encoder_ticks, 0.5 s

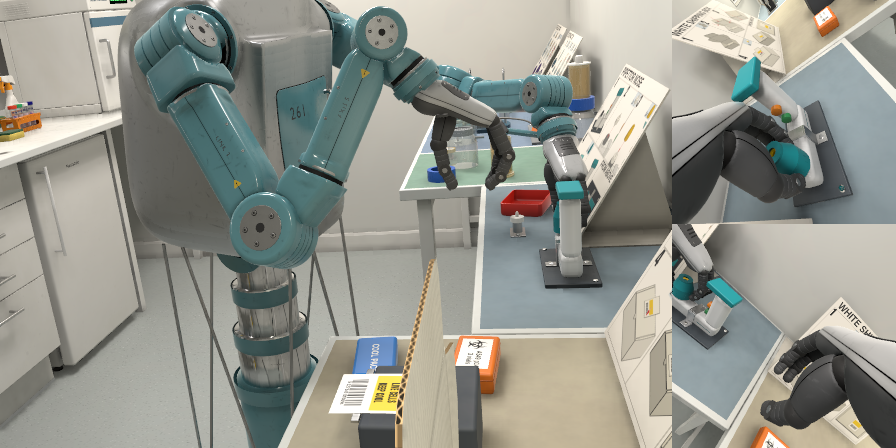R joints 37 20 -15 131 26 -115 23, 456 -193 212, 0 0 -100, 99 17 0, 35, tips 15 22 124, 24 72 125, 6 72 125. L joints 59 27 -59 82 66 -61 -18, 547 78 70, 0 1 -100, -50 87 1, 31, tips 15 -25 124, 24 -72 125, 6 -70 125. Torso joints 316. Base. Camera 670 -1121 450, -39 87 -29, 92 38 -11
2470,2280,1876,3540,2344,743,2306,35,15,22,124,24,72,125,6,72,125,2721,2350,1376,2983,2795,1359,1845,31,15,-25,124,24,-72,125,6,-70,125,316,0,0,2048

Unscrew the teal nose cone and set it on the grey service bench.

2471,2280,1876,3539,2343,743,2306,36,15,21,124,24,72,125,6,72,125,2620,2256,1418,3128,2234,1100,2648,15,16,-43,119,23,-64,123,6,-59,121,316,0,0,2048
